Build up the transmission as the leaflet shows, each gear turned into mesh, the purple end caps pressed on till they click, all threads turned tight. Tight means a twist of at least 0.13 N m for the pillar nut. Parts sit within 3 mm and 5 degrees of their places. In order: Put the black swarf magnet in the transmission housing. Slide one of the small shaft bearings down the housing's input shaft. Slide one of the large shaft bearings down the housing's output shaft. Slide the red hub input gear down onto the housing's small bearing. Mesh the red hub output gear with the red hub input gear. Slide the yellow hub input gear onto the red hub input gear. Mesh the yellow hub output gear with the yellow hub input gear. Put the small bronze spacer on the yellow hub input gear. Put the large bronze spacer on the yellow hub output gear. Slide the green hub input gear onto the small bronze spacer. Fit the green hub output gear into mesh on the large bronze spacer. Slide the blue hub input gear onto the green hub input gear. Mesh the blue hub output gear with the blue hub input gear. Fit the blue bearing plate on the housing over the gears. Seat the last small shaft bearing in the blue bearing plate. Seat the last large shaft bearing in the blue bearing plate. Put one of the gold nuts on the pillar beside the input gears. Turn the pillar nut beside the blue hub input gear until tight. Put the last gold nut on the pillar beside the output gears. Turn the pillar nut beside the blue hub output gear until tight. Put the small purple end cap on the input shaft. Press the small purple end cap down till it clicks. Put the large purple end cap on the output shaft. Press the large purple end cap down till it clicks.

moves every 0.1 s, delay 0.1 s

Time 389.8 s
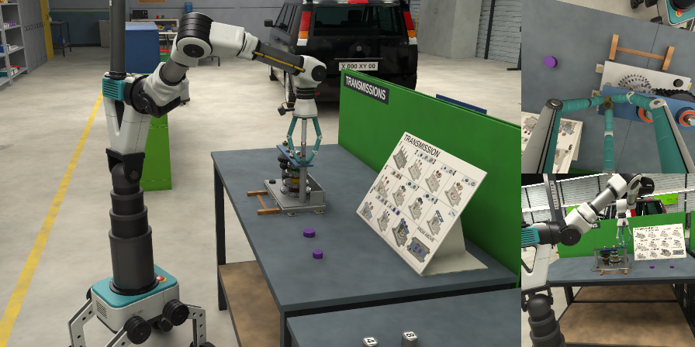C518 R536622652500600500511500599016t500485699i514505699m489508699e456521619

R499478490500497500500i502501500
R499478479500494500500t500492500i506505500m493504500
R500485467500491500500t500492500i506506500m492504500
R501501453500487500500m493503500
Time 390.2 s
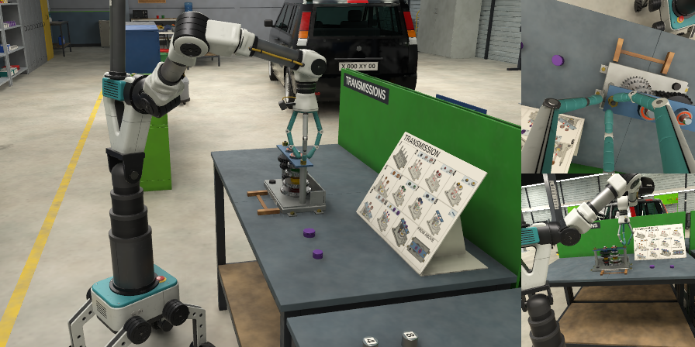C518 R536616648500600500506500600027t500480699i519508699m484511699e454521619

R502514443500483500500t500497500i502503500
R502524436500481500500
R502527434499481500500
R502528434499481500500
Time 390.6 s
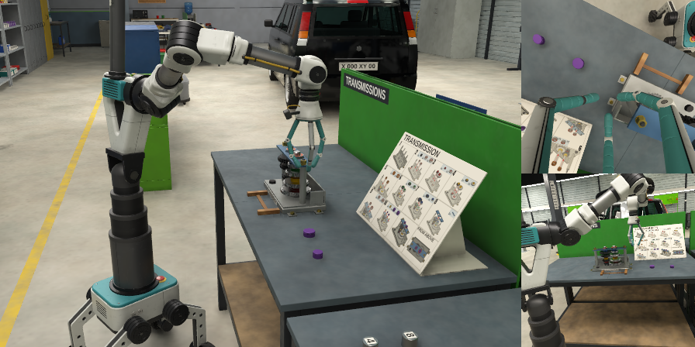C518 R537621630500600501488499599037t500475699i522512699m479513699e450526613

R502528434499481500500
R502528434499481499500
R501529434499481499500
R501528434499481499500e508535487
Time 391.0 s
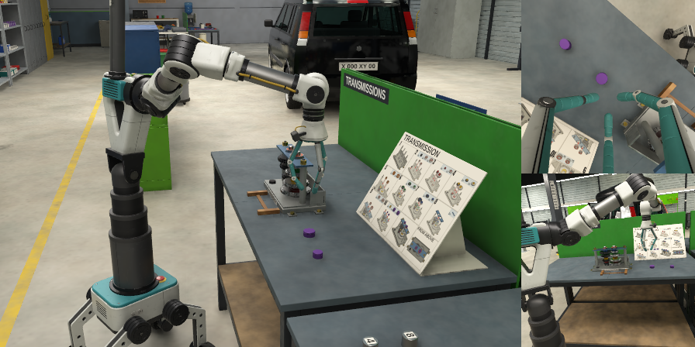C518 R538632605500600501464499593037t500475699i522512699m479513699e450536607

R501528434499481500500
R502528434499481500500
R502530436499481500500
R502532442499483499500
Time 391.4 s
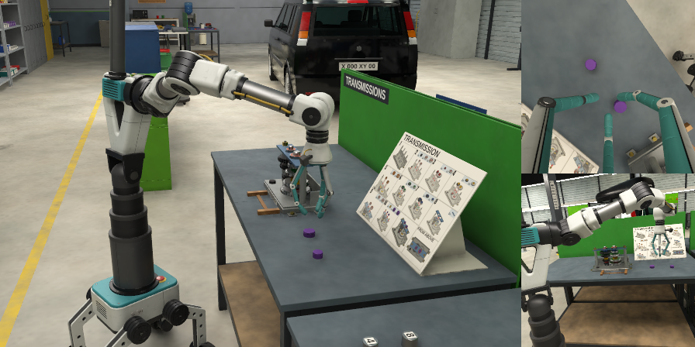C518 R538640586499600501447499585037t500475699i522512699m479513699e451544604

R501534451499485499500
R500532466499489499500
R500527480
R499517491499497500500
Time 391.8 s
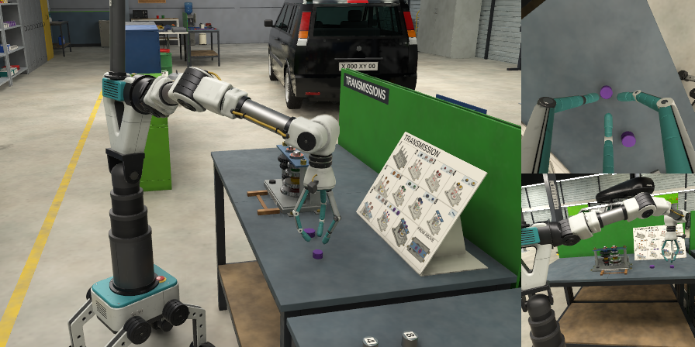C518 R539652570500600501434499575037t500475699i522512699m479513699e456555603

hold
hold
hold
hold
hold
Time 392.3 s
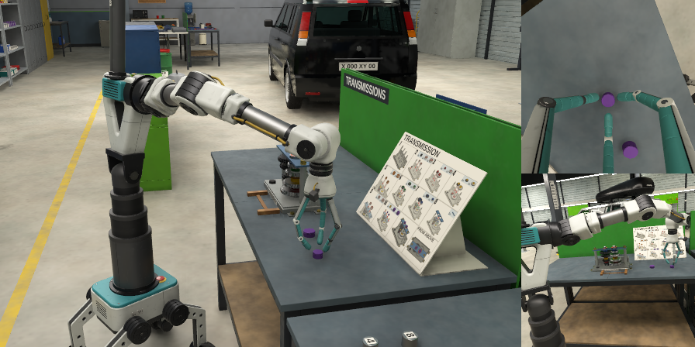C518 R539655568500600500433500574037t500475699i522512699m479513699e458558603

hold
hold
R498498502
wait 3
R499507501
R499514502
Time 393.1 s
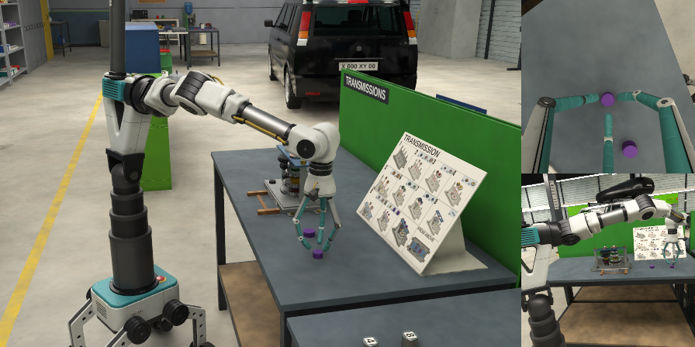C518 R539655569500600500433500574037t500475699i522512699m479513699e457557603

R500518502
R499516501
R499510501
hold
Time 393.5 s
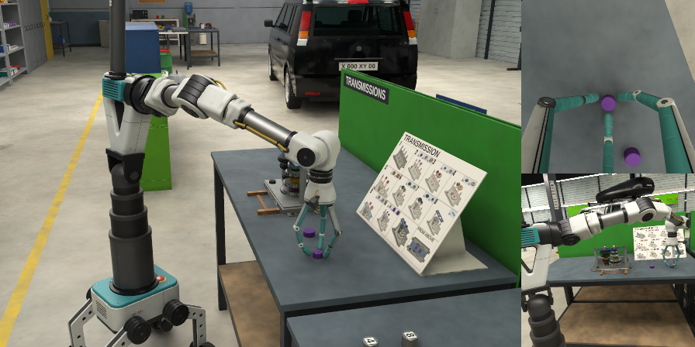C518 R539661569500600500433500574037t500475699i522512699m479513699e459560603

hold
Rt500502500i498499500m502498500
Rt500508500i493496500m507495500
R498499501t500503500i499500500m501499500
Rt500505499i494497498m506496498
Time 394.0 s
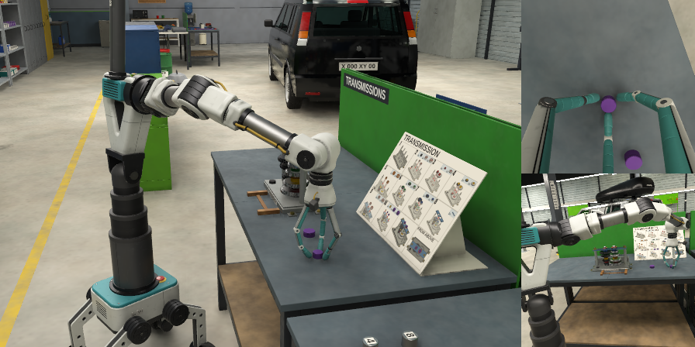C518 R539662569500600500433500574031t500478699i519511699m481511699e459560603

Rt500502500i498499500m502499500
Rt500504501i497498501m503498501
Rt500502499i498499499m503499499
Rt500507497i491495496m510494496
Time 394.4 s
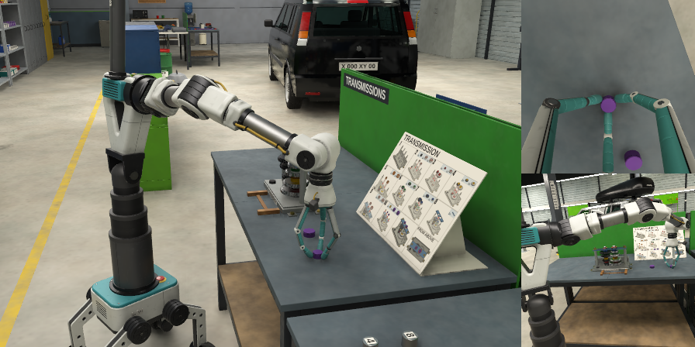C518 R539662569500600500433500574025t500482700i517510699m484509700e459560603

Rt500512495i484491493m516491493
Rm515491494
hold
hold
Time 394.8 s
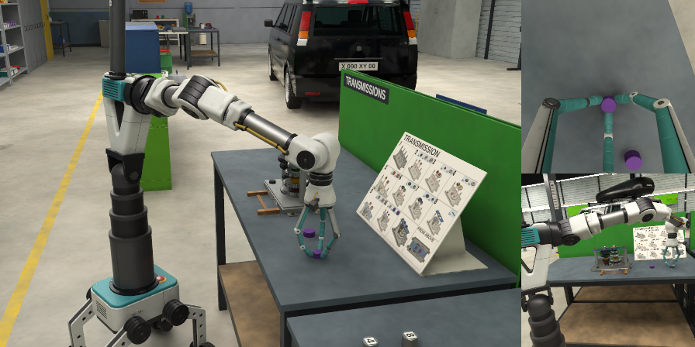C518 R539662569500600500433500574021t500483698i516509698m486509699e459560603

R498486505t500510497
R497473511
R495461525
R494458539e486477499
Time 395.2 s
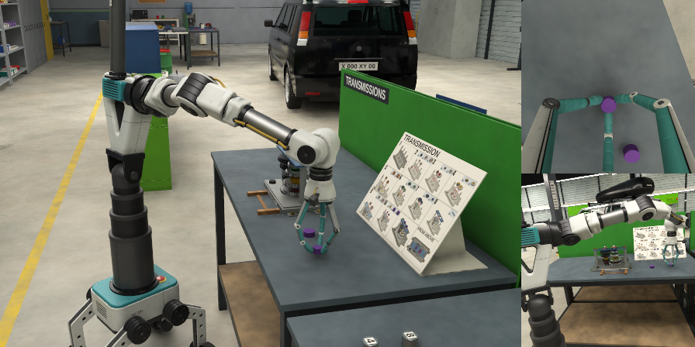C518 R539657570500600500433500574021t500483698i516509698m486509699e458558603

R493459551e485475500
R493461558e486476501
R492463561e488477503
R492463563
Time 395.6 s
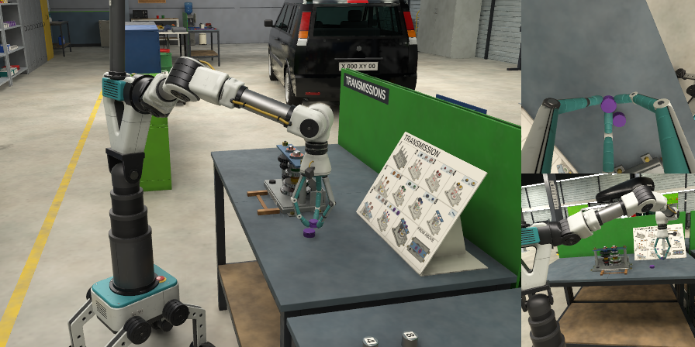C518 R538644586500600499433501574021t500483698i516509698m486509699e451548603

R492464563
R492464563
R492464563
R492464562
